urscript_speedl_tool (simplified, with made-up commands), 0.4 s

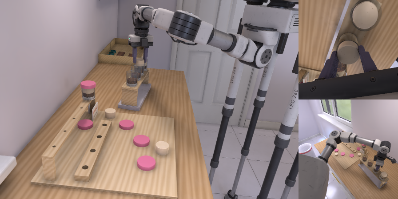R -22 336 1185, 0 100 0, 90 0 44, 43. Base. Camera 515, 3 42 91, 100 -7 0

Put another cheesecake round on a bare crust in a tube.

speedl(in_tool([0.000, 0.000, 0.000, 0.00, 0.00, 0.00]), a=5)
rq_move(129)
set_base([0.000, 0.000, 0.000])
